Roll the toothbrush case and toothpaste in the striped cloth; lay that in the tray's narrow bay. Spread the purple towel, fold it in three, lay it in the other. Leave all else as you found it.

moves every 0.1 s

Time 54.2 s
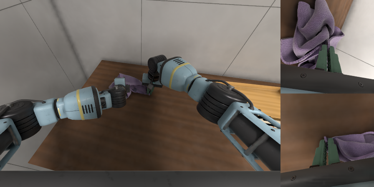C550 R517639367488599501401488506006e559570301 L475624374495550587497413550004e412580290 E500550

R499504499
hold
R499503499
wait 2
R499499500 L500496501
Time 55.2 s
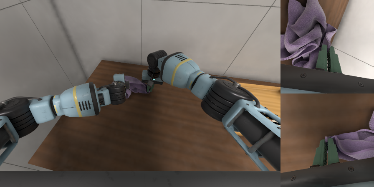C550 R517633367489599501401489505005e563567301 L475618374495550587497413550004e411577290 E500550

R505453499503494497500 L496475501e492483504
R505450500504492496500 L495476502499500500500
R506451500504491494500 L495476502498500500500
R507454503507487492500 L496473502
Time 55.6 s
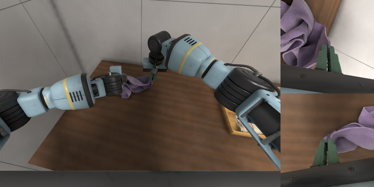C550 R519609367495600507400496493005e569558304 L473606374496552586497414552004e407570292 E500550

R508459505509481490500e508474503 L498471503498501501500
R509465508512476487500e508474503 L500469505498501501500
R509467511514474485500 L501467506498501500500
R509469512514473484500 L502467506497501500500
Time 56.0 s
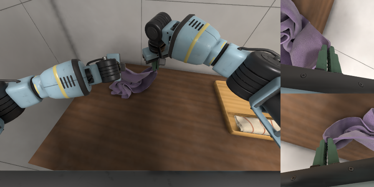C550 R522595370507597522407514466005e573548305 L472594376496554584498416554004e407563294 E500550

R509467512515472484500 L502466506497501500500
R508467512515472484500 L502466505497501500500
R507467512515472484500 L501467505e504479505
R506466512515472484500 L502466506498500500500e505478505
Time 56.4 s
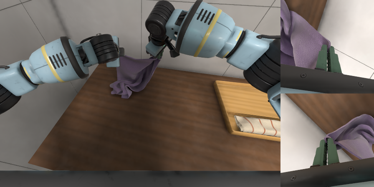C550 R526579376514585551439548437004e580540304 L473577379497557582498418557004e408555296 E500550

R506466512515472484500 L502467506497501500500e506479505
R506467511514472484500 L501467506497501500500
R505465511514473485500 L501465506
R503462512514477487500e519483492 L501462508
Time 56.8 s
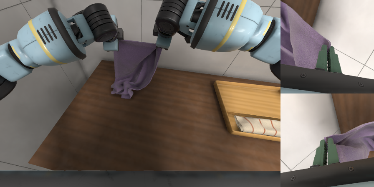C550 R528563381506569572482572433004e590533301 L474562381499560580498420560004e411546298 E500550

R502458513513483490500 L501458511502500501500
R501452515511490494500 L500452513505500501500
R501447517510496497500 L500448515507501500500
R500444517510499499500 L500446517508500500500
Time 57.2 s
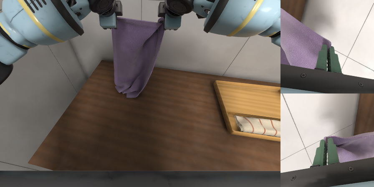C550 R529542387499555584500584445004e592525299 L474541387499555583499417555004e415537299 E500550

R499444517509500500500e488478498 L500444518509500500500e513473500
R500446517509500500500e486477498 L500446517509500500500
R500450515509500500500 L500450515509500500500
R500464511506500500500 L500464511507500500500
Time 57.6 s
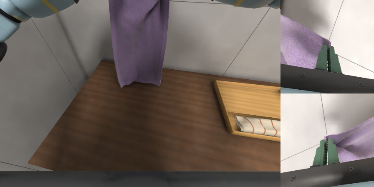C550 R529521394499545589501589455004e586516298 L474520393499546589499411546004e421526300 E500550

R500474507505500500500 L500473507505500500500
R500488504 L500489504
hold
R500500500
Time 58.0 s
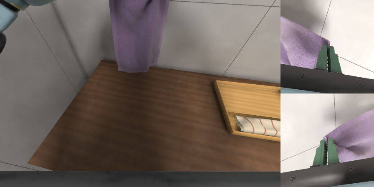C550 R529512396499540592500592460004e584514298 L474511396499541591499409541004e424523299 E500550

hold
hold
hold
hold
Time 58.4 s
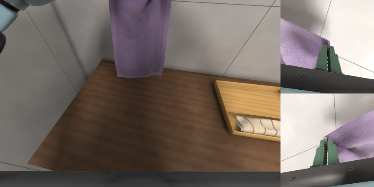C550 R529512396499540592500592460004e584514298 L474511396499541591499409541004e424523299 E500550

hold
hold
hold
hold
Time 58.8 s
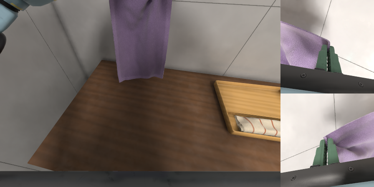C550 R529512396499540592500592460004e584514298 L474511396499541591499409541004e424523299 E500550

hold
B500497497
B499491490
B499484482
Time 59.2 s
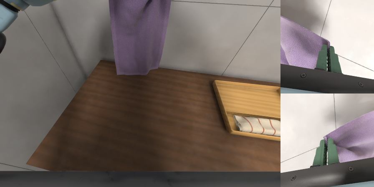C550 R529512396499540592501592460004e586514297 L474511396499541591499409541004e426523300 E500550

B499477474
B498472469
B498469466
L500499499 B498468465
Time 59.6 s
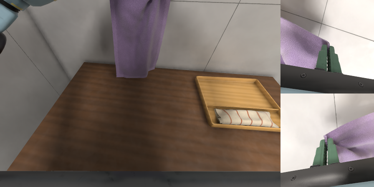C550 R529512396499540592500592460004e584514298 L474511396499541591499409541004e424523299 E500550

B498469466
B498473469
B498478475
B499485483
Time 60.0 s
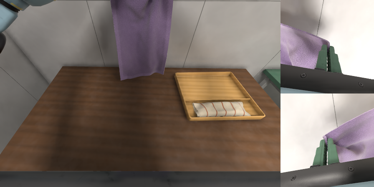C550 R529512396499540592500592460004e583514298 L474511396498541591499409541004e423523299 E500550

B500492491
hold
hold
hold
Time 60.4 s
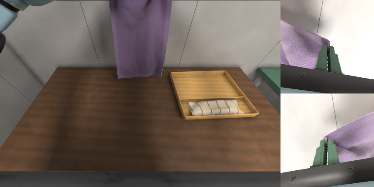C550 R529512396499540592501592460004e584514298 L474511396498541591499409541004e424523299 E500550

hold
hold
hold
hold
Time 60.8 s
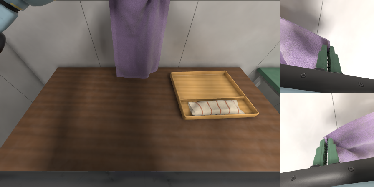C550 R529512396499540592500592460004e584514298 L474511396499541591499409541004e423523299 E500550

hold
hold
hold
hold
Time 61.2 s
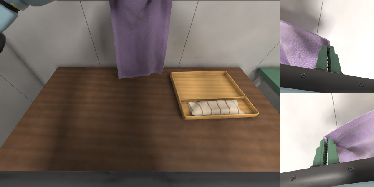C550 R529512396499540592501592460004e584514298 L474511396499541591499409541004e424523299 E500550

hold
hold
hold
hold
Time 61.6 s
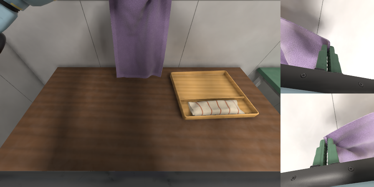C550 R529512396499540592501592460004e584514298 L474511396499541591499409541004e424523299 E500550

hold
hold
hold
hold
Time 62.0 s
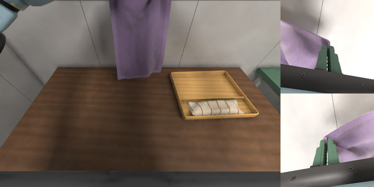C550 R529512396499540592501592460004e584514298 L474511396499541591499409541004e424523299 E500550

hold
hold
hold
hold
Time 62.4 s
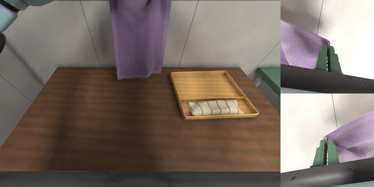C550 R529512396499540592501592460004e584514298 L474511396499541591499409541004e424523299 E500550

hold
hold
hold
hold
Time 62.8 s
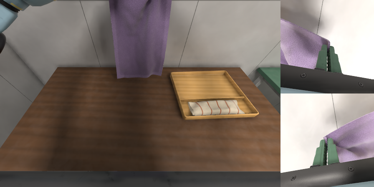C550 R529512396499540592501592460004e584514298 L474511396499541591499409541004e424523299 E500550

hold
hold
hold
hold
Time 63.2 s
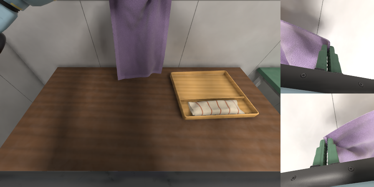C550 R529512396499540592501592460004e584514298 L474511396499541591499409541004e424523299 E500550

hold
hold
hold
hold
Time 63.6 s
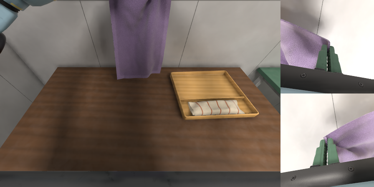C550 R529512396499540592501592460004e584514298 L474511396499541591499409541004e424523299 E500550

hold
hold
hold
hold
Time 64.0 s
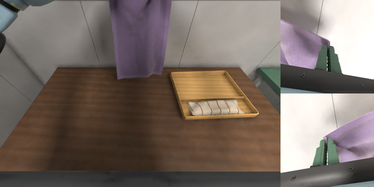C550 R529512396499540592501592460004e584514298 L474511396499541591499409541004e424523299 E500550

hold
hold
hold
hold
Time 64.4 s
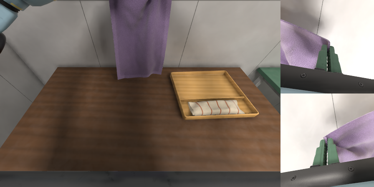C550 R529512396499540592501592460004e584514298 L474511396499541591499409541004e424523299 E500550

hold
R501508495499500500500 L499508495499500500500
R501518488497500500500 L499518488497500500500
R501531479494500500500 L498532479494500500500
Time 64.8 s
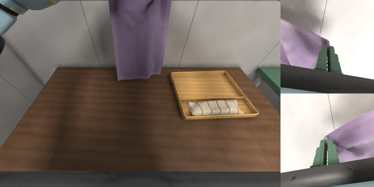C550 R529515395499541591501591459004e586516298 L474513394499542591499409542004e421525299 E500550

R502541471492500500500 L497543471492501501500
R502548464490500500500e523512496 L497548464490501501500
R502549459488500500500e522511495 L498549459489500500500
R502548456487501500500e518511496 L499548456488500500500
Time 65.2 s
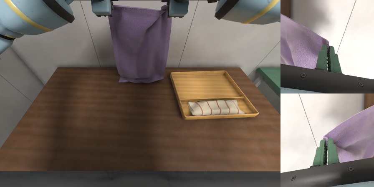C550 R530533381499552585501585448004e596521296 L473532381499552585500415552004e411534298 E500550

R501549455487501500500e516513497 L499549455487500500500e483516495
R501547454487500500500e513512497 L499547454487500500500
R501548453486500500500e512513497 L499548453486500501500
R501549454485500500500e510514498 L499548454485500501500
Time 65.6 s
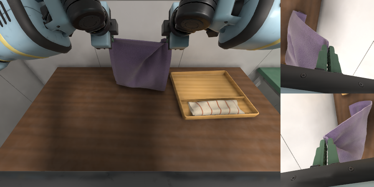C550 R530553361499567575501575433004e603527295 L473553361500567574499426567004e404541295 E500550

R501549454484500500500 L499548454485499500500
R501550454483501500500 L499551454484499500500
R501548454483501499500 L499549454483500500500
R501550454482500499500 L499549454482500500500
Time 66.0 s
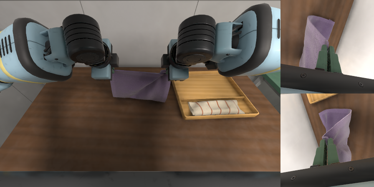C550 R530577339499583555501555417004e606534295 L473576338500583555499445583004e401551293 E500550

R501549454482500500500e502519500 L500549454482500501500
R500548453483500500500e502519499 L500548453483500501500e496521494
R500547452483500500500 L499547452483500500500
R500545451483500500500 L499545450483500500500
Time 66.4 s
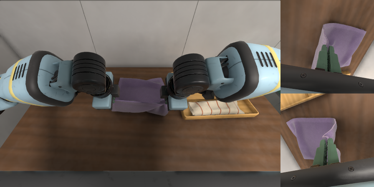C550 R530596321499593536501536407004e607544295 L473595321499593536499464593003e399561290 E500550

R501543449483500500500 L500543449483500500500
R501541448483500500500 L500541448483500500500
R501540449484500500500e499524497 L500540448484500500500
R500537449485500500500 L500537449485500500500
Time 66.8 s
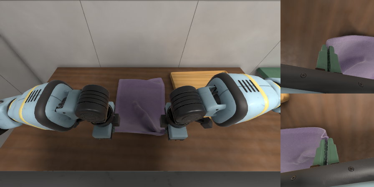C550 R531615299499599512501512401004e607555293 L474614298500599511499489599003e398573285 E500550

R500533451486500500500 L500533452486500500500
R500527454488500500500 L500527454488500500500
R500521457490500500500 L499521457491500500500e499516490
R500517459492499500500 L499517460492500500500e499513491
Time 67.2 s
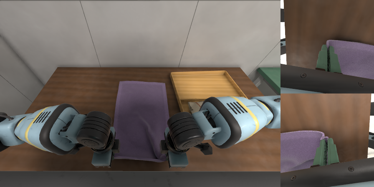C550 R531629276500600491501491400004e606566291 L474628275500600492499508600003e398582280 E500550

R500514463493499500526 L499515463492500500527
R500510472494500499500 L500510472494500500500
R500507482496500499500 L500507482
R500504492498500500500 L500503492498500500500
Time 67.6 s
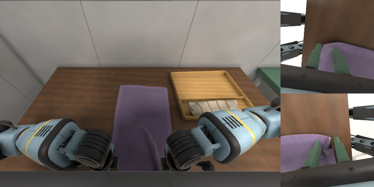C550 R531634263500599483501483401030e605572290 L474633263500599484499516599030e398587276 E500550

L500501498
hold
hold
hold
hold
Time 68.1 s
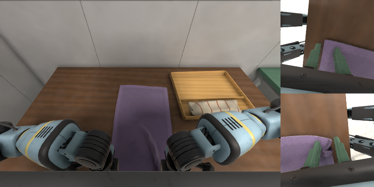C550 R531634262500598483501483402030e605572290 L474634262500598482499518598030e398587276 E500550

R501498496499500500513 L500498496499500500514
R502496493498500500528 L499496493499500500528
R501495496501500500500 L499495496501500500500
R501495501504500500509 L499495501504500500506
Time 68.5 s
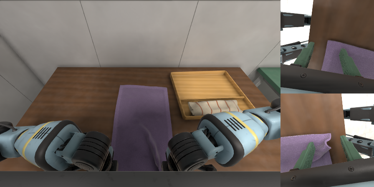C550 R531632261500599483501483401060e605572290 L474632260500599483499517599060e397587276 E500550

R501497507505500500500e499493503 L500497507506500500500
R500499510506500500500 L500498510506500500500
R499499507 L500499507
hold
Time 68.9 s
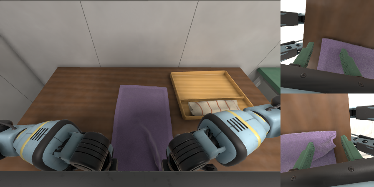C550 R531632264500599489501489401060e605570291 L474631263500599489499511599060e398586277 E500550

hold
hold
R501504497503501500491 L503504499503501500492
R501509495505502500476 L506509499505502500476
R500512493506502500500 L507512498506502500500
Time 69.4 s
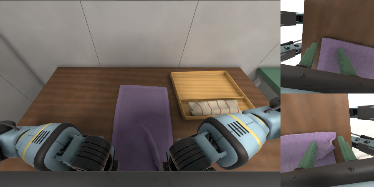C550 R532634263500600493500493400039e604572290 L475633263500600493500507600039e399588277 E500550

R500513493507502500500 L507513499507502500500
R500511496 L505511499
R500508498 L502508499
R500506500 L501506500501500500500
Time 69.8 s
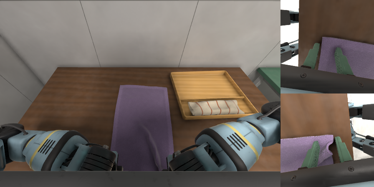C550 R532638261500600500498500400036e603576289 L477638263500600499502501600036e402591277 E500550

R500504500 L500504501
hold
R500503500500500500500
hold
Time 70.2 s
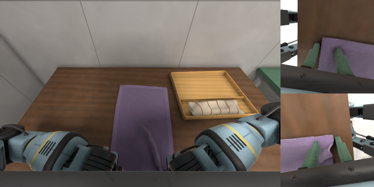C550 R532639261500600500498500400036e603577289 L477639263500600500502500600036e402591276 E500550

L500501500
hold
L500502500
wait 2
R500502500499500500490 L500502501499500500491
R501502501 L500503502
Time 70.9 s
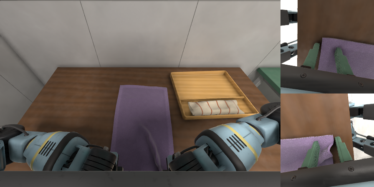C550 R532639261500600501498501400035e603577289 L477639263500600501502499600031e402591276 E500550

R501503502499500500490 L500503502499500500490
R501503502499500500492 L499502503
R501502503500500500490 L499502503499500500490
R500502503499500500491 L500503503500500500490
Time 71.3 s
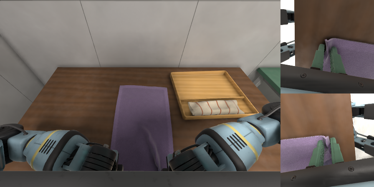C550 R532639262500600501498501400015e603576289 L477639265500600501502499600011e401591277 E500550

R500503503499500500492 L500503502499500500494
R500503503499500500495 L500503503499500500495
R501502503 L499503503
L499502503
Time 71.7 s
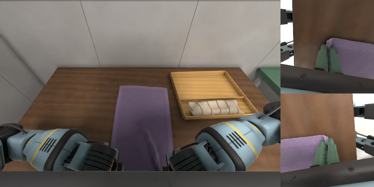C550 R532639263500600500498500400004e604576289 L477639265500600500502500600005e401590277 E500550

R500503502
L500503502500500500490
hold
hold
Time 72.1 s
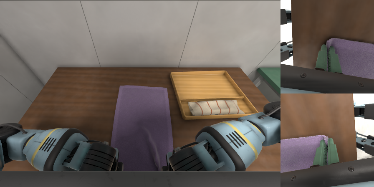C550 R532639263500600500498500400004e604575289 L477639266500600500502500600005e401590277 E500550

hold
hold
R503501498496501500500 L499501497495500501500
R506499493490501500500 L497499493490500501500
R510497488484500500500 L495496487484500501500
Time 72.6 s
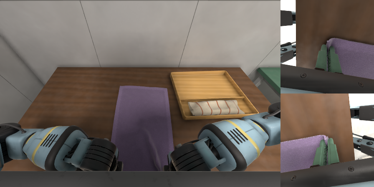C550 R533638261500600490498490401004e606575288 L476638263499600490502510600005e401590276 E500550

R512494484481500500500 L494494482480500501500
R510493486483500500500 L495494484482500501500
R507495490487500500500 L497495490487500500500
R504497494493500500500 L498497495493501500500
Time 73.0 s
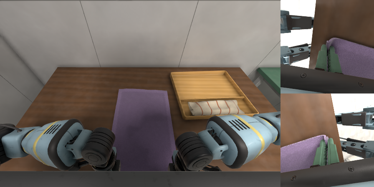C550 R537636256500595469497469405004e612572285 L475636258499595468502532595004e398589275 E500550

hold
R500500499499500500500
hold
hold
hold
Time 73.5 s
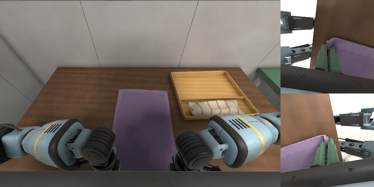C550 R537636256499595468497468405004e612572285 L474636258499595467502533595004e398589275 E500550

R501494502 L500493501
R501485505501500500500 L500485504501500500500
R501474511503500500500 L500474511502500500500
R501466518503500499500 L500466519503500500500
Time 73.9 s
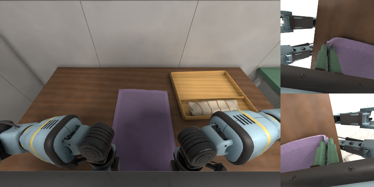C550 R538631257499595469497469405004e613568286 L474631259499595469502531595004e399586278 E500550

R501464527503500499500 L501464527503500500500e503475519
R501467534504500500500e503471506 L501468533503500501500e502465522
R502474540503500500500e503474504 L501475539503500501500e501467518
R502482544502500500500 L502482544502500500500e502477511
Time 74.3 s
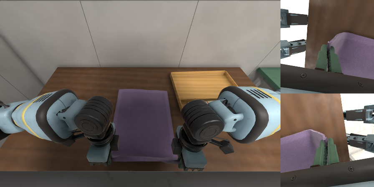C550 R538615272499597475497475403004e614556289 L475615274499597474502526597004e399573286 E500550

R501493546 L502492546501500500500
R501500548 L501500548
R502509547 L501510548
R502515546500500499500 L502516546500500500500
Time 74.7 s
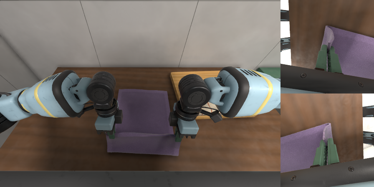C550 R538614293499597475497475403004e613554290 L475614295499597474502526597004e402570289 E500550

R501521545497500499500 L502521544497500501500
R501524542495500500500 L501524542495500501500
R501525539494500501500 L501526539493500500500
R501525537493500500500e476510511 L501526536492500500500
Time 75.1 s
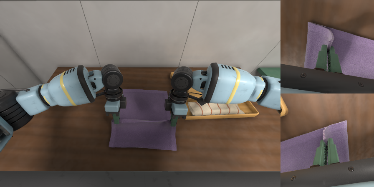C550 R539624311499595468497468405004e606559293 L476623313499594467502533594004e410572292 E500550

R500522532494500500500e475508511 L501523531494500501500
R500519528496500500521 L501520527496500501521
R501513520497500500500 L501514520
R501508512 L500509512499501500500
